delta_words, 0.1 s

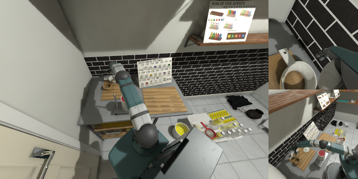R -263 698 837, 0 100 0, -39 0 92, 96, tips 15 -25 116, 21 119 116, 4 119 118. Base. Head -39 49. Camera 1598, 0 75 66, 100 0 0

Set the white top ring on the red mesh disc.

R left 1 down 17 near 1t500499500i500500500m500500500 B500500500
